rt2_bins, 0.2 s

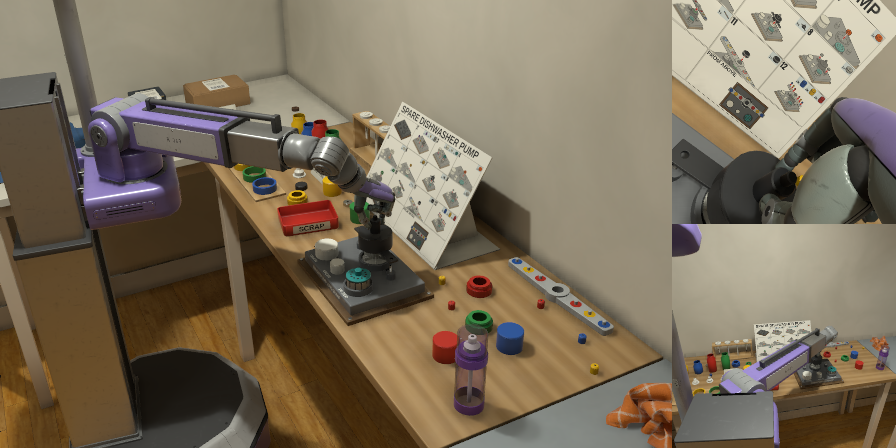R 565 -403 991, 0 1 -100, 98 18 0, 3, tips 15 30 121, 15 65 122, 7 33 70, -7 29 64, -17 31 56. Base. Camera 109 -1833 1856, 21 84 -50, 96 -27 -5

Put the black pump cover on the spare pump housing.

0 128 129 127 128 128 128 255 128 128 128 128 128 128 128 128 128 128 128 128 128 128 128 128 128 128
